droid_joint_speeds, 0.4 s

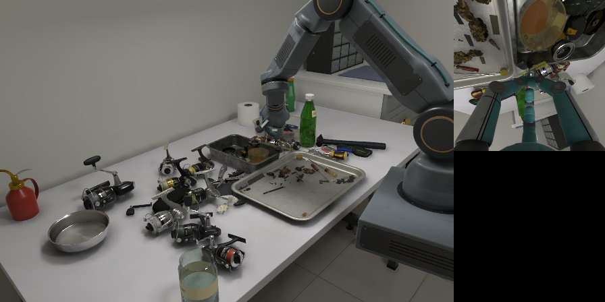R joints 12 43 104 -69 32 72, 597 -217 121, 21 -46 -87, 74 -51 44, 7, tips 0 -10 147, 6 1 145, -16 9 146. Torso joints 515. Camera 23 885 619, 53 -74 -41, -82 -57 -4

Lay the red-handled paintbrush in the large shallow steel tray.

[0.00, -0.01, 0.00, 0.00, 0.00, 0.00, 0.97, 0.000, 0.000, 0.000, 0.000, 0.000, 0.000, 0.000, 0.000, 0.000, 0.000]
